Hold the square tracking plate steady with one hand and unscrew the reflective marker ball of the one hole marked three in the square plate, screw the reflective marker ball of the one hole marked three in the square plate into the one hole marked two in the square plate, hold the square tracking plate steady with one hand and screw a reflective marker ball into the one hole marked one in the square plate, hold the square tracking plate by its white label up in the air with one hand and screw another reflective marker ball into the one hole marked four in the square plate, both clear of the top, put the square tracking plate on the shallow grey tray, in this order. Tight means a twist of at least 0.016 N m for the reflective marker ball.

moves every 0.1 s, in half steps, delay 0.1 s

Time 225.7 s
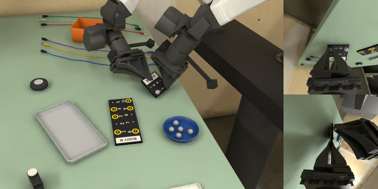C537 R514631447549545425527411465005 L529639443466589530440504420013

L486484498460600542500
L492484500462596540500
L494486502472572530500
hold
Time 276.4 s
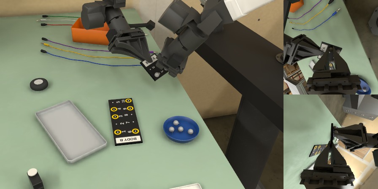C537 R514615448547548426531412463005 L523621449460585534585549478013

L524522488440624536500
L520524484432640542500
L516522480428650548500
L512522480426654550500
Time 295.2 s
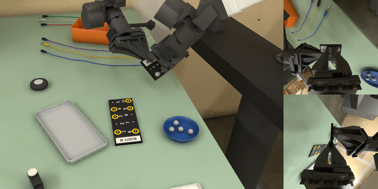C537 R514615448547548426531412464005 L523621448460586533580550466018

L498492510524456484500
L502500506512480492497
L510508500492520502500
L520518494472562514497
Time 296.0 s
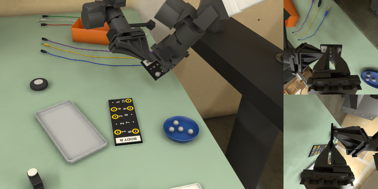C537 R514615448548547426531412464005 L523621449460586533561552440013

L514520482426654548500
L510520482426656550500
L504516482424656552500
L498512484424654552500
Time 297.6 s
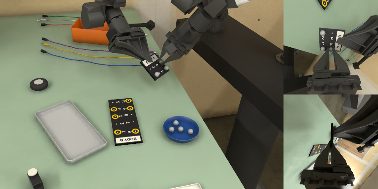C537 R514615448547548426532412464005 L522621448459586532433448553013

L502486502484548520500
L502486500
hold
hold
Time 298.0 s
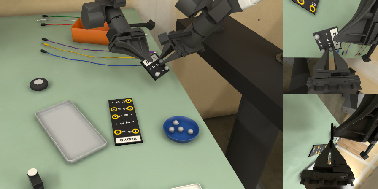C537 R514615448547548426531412464005 L521621448459585532448449568013

L518500502516470482508
L532512502530432462500
L538512500544396448500
L536508498554370440503
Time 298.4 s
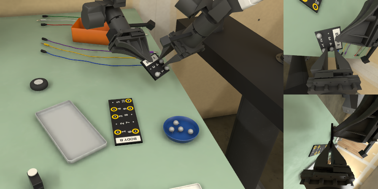C537 R514615448547548426531412464005 L523620448460586533428449548024

L532512496560356436500
L530516492564348432500
L528516494566344432500
L524512500568344432500
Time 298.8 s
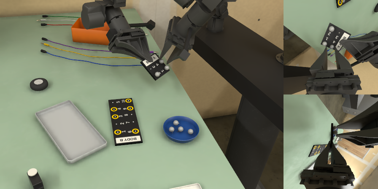C537 R514615448547548426531412464005 L524619448461586533408463489024

L522510502568346434500
L518508508568348434500
L512506514568350436500
L506506518568350436500
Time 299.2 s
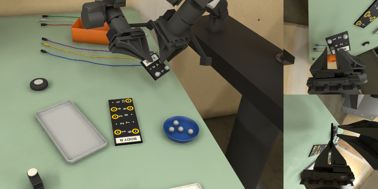C537 R514615448547548426531412464005 L525619447461586533439503421024

L498510520570350438500
L492510520572350440497
L486496520576350444500
L480480520578352448500
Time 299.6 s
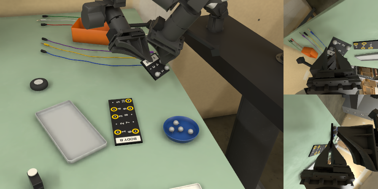C537 R514615448547548426531412464005 L524619448460586533496534406021

L480480516578352448500
L480474514578354448500
L476468512576356452500
L478470510572366454497
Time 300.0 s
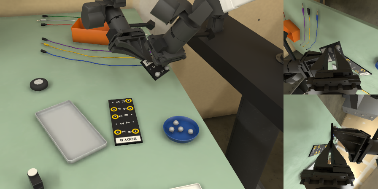C537 R514615448547548426531412464005 L523621448461586533561551439021

L486476510556394464500
L496484508540426474497
L498490508524454486500
L504500506512480492497
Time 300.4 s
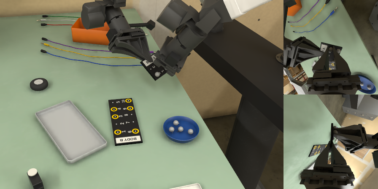C537 R514615448547548426531412464005 L523621449460586533586547481015

L510508500492520504500
L520516494472562514497
L524520490454598528500
L526522488438626536500
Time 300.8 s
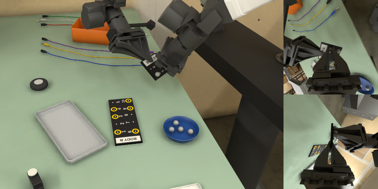C537 R514615448548547426531412464005 L523621449460585533577551461013

L522524486432642542500
L518522482426650546500
L514522480426654550500
L508520480424656550500
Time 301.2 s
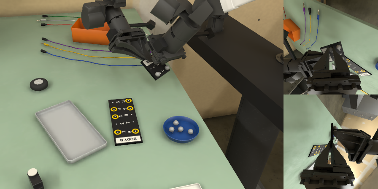C537 R514615448548547426531412464005 L523621449460586533532546417013

L504518482424656552500
L498512484424654552500
L490500488424652558500
L482486492426650564500
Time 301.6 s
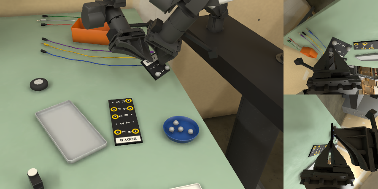C537 R514615448548547426531412464005 L523621448460586532461516409013

L478480496426650564500
L478476500426650566500
L478474504426650566500
L478472508428650568500
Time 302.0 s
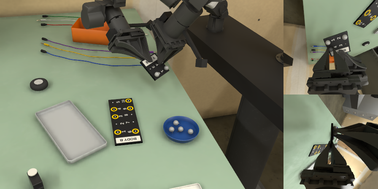C537 R514615448547548426532412464005 L522621448460586532414477454013

L480472512428652566500
L482472516428652566500
L486472518430648564500
L490474518434640560500
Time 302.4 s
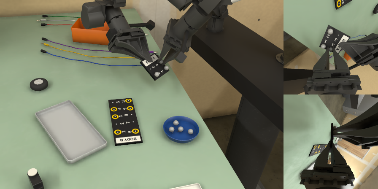C537 R514615448547548426532412464005 L522621448459586532416451525013

L496480512452610546500
L502484504468576532500
L504486500484546520500
hold
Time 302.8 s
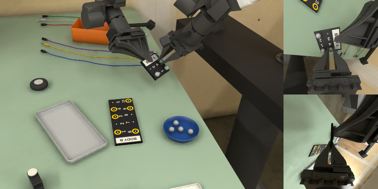C537 R514615448547548426531412464005 L521621448459585532444449565013

hold
L520498502514474482508
L534510502530434460500
L538510502546396446500
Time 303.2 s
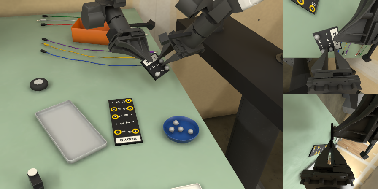C537 R514615448547548426531412463005 L523621448460586532437449558021

L536508500554370440503
L532514498560356436500
L532518494564348432500
L530516494566346432500
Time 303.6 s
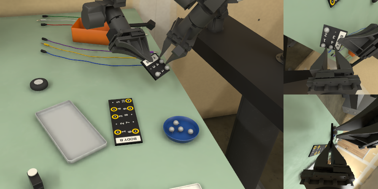C537 R514615448547548426531412463005 L524620447461586532410457506024

L524512500568344432500
L520510500568346432500
L516508506568348434500
L514508514568348436500
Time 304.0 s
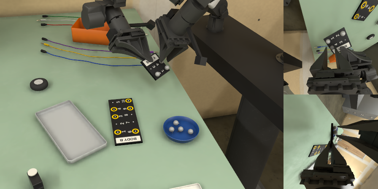C537 R514615448547548426531412463005 L524619447461586533422489438024

L508506518568350436500
L500508522570350438500
L490510522572350440497
L484494520576352444500
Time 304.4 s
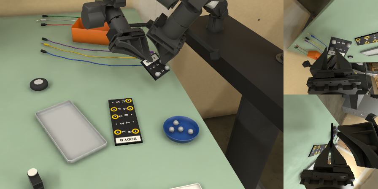C537 R514615448547548426531412463005 L525619447461586533479526406021

L478478520578352450500
L480480518578352448500
L482476514578354448500
L478466514576356452500
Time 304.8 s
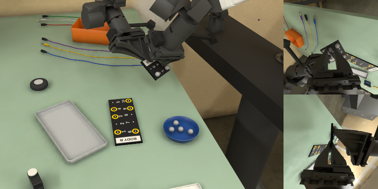C537 R514615448547548426531412463005 L523621448461586533547549427021

L480468510572364454497
L486476508556392464500
L496486508540426474497
L498492506524454484500
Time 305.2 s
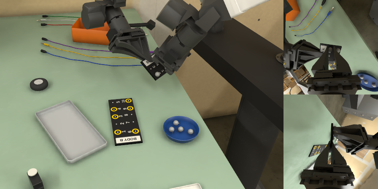C537 R514615448547548426531412463005 L523621449460586533584549476015

L502502504512480492497
L512508500492520502500
L520516494472562514497
L524520490454600528500
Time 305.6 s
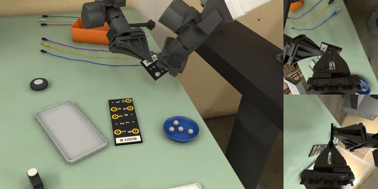C537 R514615448547548426531412463005 L523621449460585533585548478013

L524524488440626536500
L522524484432642542500
L518524480428650546500
L512522480426652550500
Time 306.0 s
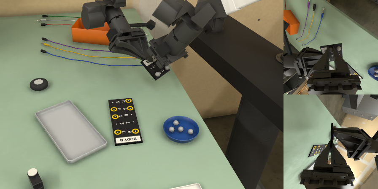C537 R514615448548547426531412464005 L523621449461586533547550427013

L508520480426654550500
L502518480424654552500
L496512482424654554500
L488500486424652558500
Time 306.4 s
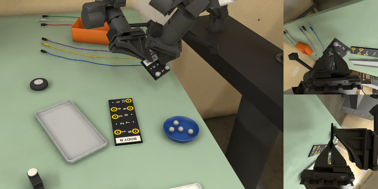C537 R514615448548547426531412464005 L524621448460586533479526406013

L480486492426652564500
L478480496426650566500
L478476500426650566500
L478474506426652568500
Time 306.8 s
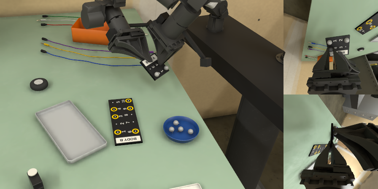C537 R513615448547548426532412464005 L522621448460586532422486439013

L478472510426652568500
L480472514428652566500
L482472518428652566500
L486472520430648564500
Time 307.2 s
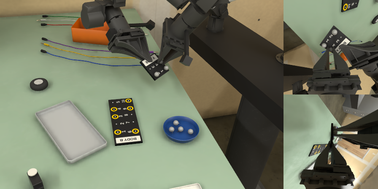C537 R513615448547548426532412464005 L522621447459586532413453516013

L490474520434640560500
L498480514452612546500
L504486506468578530500
L504486502484548518500
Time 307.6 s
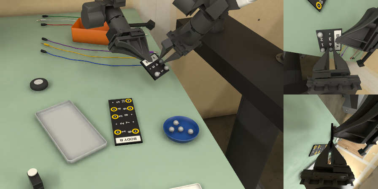C537 R514615448547548426531412463005 L521621448459585532440448561013

hold
hold
L522496504516474484508
L534504506532434462500
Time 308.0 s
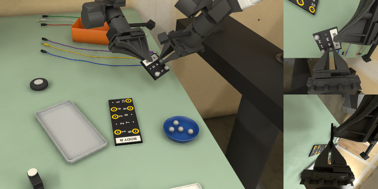C537 R514615448547548426531412463005 L522621448460586532445449566021

L540508502546396448500
L538508500554372440503
L532514498560356436500
L530522492564348430500
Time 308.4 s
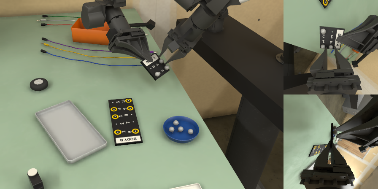C537 R514615448547548426531412463005 L523619448460586533416452524024

L530522494566346430500
L526514498566346432500
L522510502566346432500
L518508508568348434500
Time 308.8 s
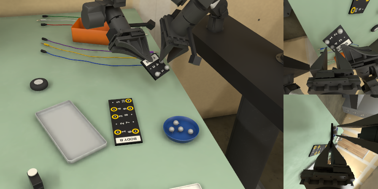C537 R514615448547548426531412463005 L524619447461586533414479453024

L512506514568348434500
L508506516570348436500
L498510518570350438500
L492510520572350440497
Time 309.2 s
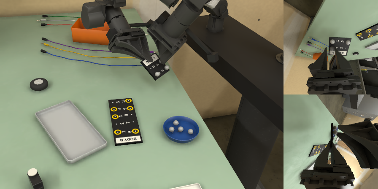C537 R514615448547548426531412463005 L525619447461586533471522407024

L484494522574352444500
L480480522576354448500
L482480518578354448500
L480478514578354446500
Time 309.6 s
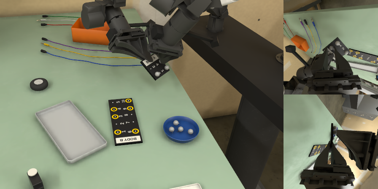C537 R514615448547548426531412463005 L523620448461586533531546417021

L478472510576356450500
L476468508570364454497
L486476510556394464500
L498486508538426474497
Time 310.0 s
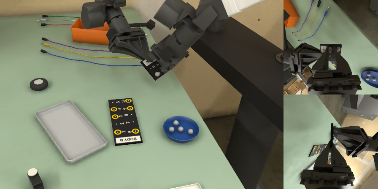C537 R514615448547548426531412463005 L523621449461586533580550466018

L500492508524454484500
L504500506510480492497
L510510500492520502500
L520518494472558514497
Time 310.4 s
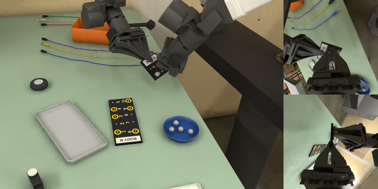C537 R514615448547548426531412463005 L523621449460585534587547484013

L524522490454594526500
L524524488442620534500
L522524486434636540500
L518524484430644544500
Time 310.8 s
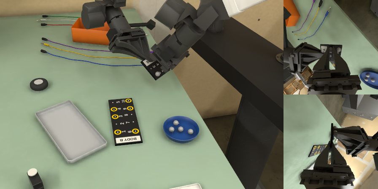C537 R514615448548548426531412463005 L523621449461586534563552442013

L514522484430644546500
L510520486436634544500
L508518492448606534500
L506516498462576522500
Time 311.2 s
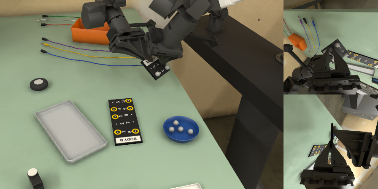C537 R514615448548548426531412463005 L523621448460586533506538408013

L506516500
hold
hold
L502516494474552514500
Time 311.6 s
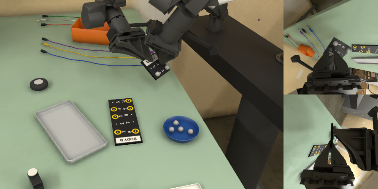C537 R514615448548548426531412463005 L523621448461586532487530405013

L500514488458586528500
L498502492452598536500
L496490498458588538500
L498488500468562528500
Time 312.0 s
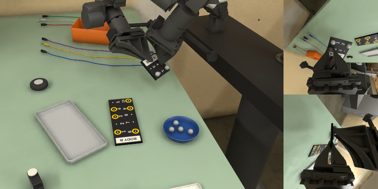C537 R514615448547548426531412463005 L523621448460586533453512412013

L498486500480540520500
hold
hold
L492486498476550524500
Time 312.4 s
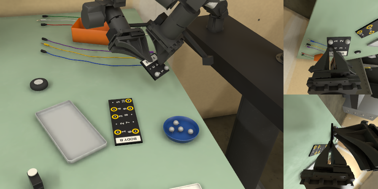C537 R514615448547548426532412463005 L523621448460586532440502420013

L484486496458584540500
L488486498452598544500
L496488500456592540500
L498488502468568530500
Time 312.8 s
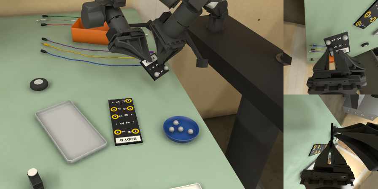C537 R513615448547548426532413464005 L522621447460586532418482446013

hold
hold
L490484504472558528500
L482480504458588540500
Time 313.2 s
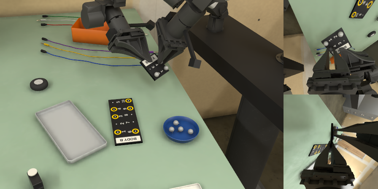C537 R513615448547548426532413464005 L522621447459586532411472463013

L488484504452598542500
L494486504458586536500
L496488504470562528500
L498488502
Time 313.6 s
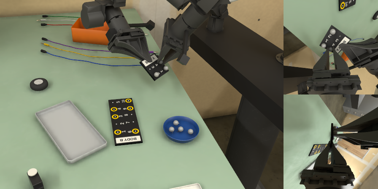C537 R513615448547548426532413464005 L522621447459586532411455506013

hold
hold
L492482508476550524500
L486478512460584540500
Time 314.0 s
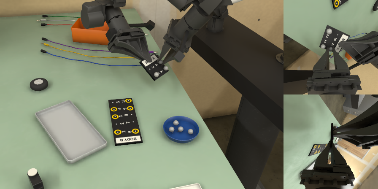C537 R513615447547548426532413464005 L521621447459586532413453515013

L490482508456598542500
L496486502460590538500
L498488502472566528500
hold
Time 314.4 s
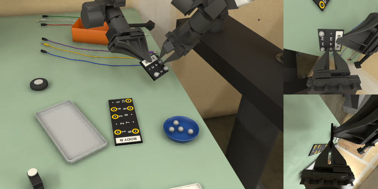C537 R513615447547548426533413464005 L521621447459585532433448553013

hold
L516500498510474486508
L530512496528426464500
L536514492548382446500
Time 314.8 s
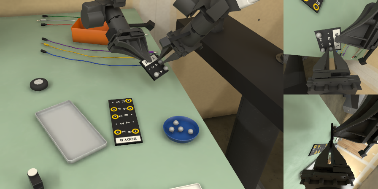C537 R513615447547548426532412464005 L521621448459585532433448553013

L538514490562354434511
L536514492568340430500
L534512498572336430500
L528510502574336430500
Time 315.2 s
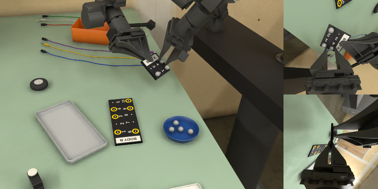C537 R514614447547547426531412464005 L524620447460586532409466478024

L522508506574336430500
L516506510574336432500
L510504516574338432500
L498502520578340436500
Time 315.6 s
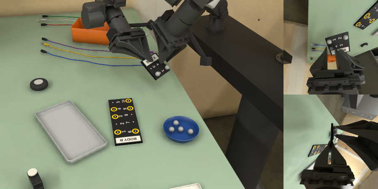C537 R514614447547547426531412464005 L524619447460586532437500422024

L486498524580342440497
L482488520582342442500
L480478520584344446500
L480482518584344444500
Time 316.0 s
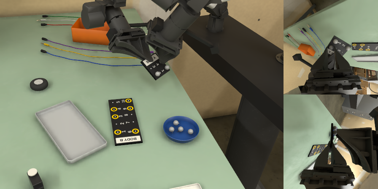C537 R514614447547547426531412464005 L522618447458585532506538408021

L486488516586344442500
L484480514584348446500
L478472512578356452497
L486476512562388462500
